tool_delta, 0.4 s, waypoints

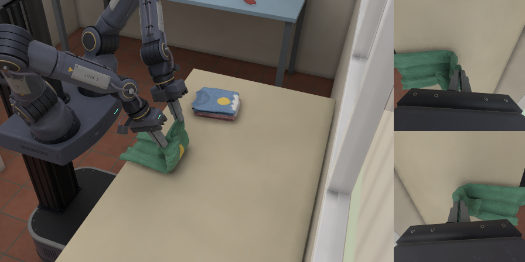R -95 876 952, 45 89 -4, -82 44 37, 4. L -46 860 1058, 34 89 -31, 82 -44 -37, 4. Base. Camera 996, 1 65 76, 100 -2 0

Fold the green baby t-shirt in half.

R511472512500500500498 L493529515500500500497 B473510500
